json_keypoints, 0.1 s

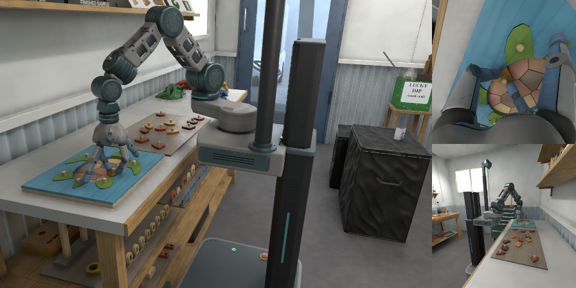R 404 282 843, 0 0 -100, 98 -19 0, 24, tips 0 -22 157, 112 0 148, 0 21 157, -113 0 147. Base. Camera -183 1101 1309, 26 -89 -36, -96 -29 3
{"arm": {"points": [403.5, 282.4, 963.0, 382.6, 286.5, 842.9, 425.4, 278.4, 843.1], "thumb": [0.0, -21.6, 157.0], "index": [112.1, 0.0, 147.8], "middle": [0.0, 20.9, 156.8], "ring": [-113.2, 0.0, 147.1]}, "base": [0.0, 0.0, 0.000]}

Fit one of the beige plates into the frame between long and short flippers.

{"arm": {"points": [403.5, 282.5, 969.9, 381.5, 286.8, 849.8, 426.6, 278.3, 850.0], "thumb": [0.0, -21.4, 156.7], "index": [122.2, 0.0, 139.3], "middle": [0.0, 23.4, 157.7], "ring": [-123.1, 0.0, 139.1]}}
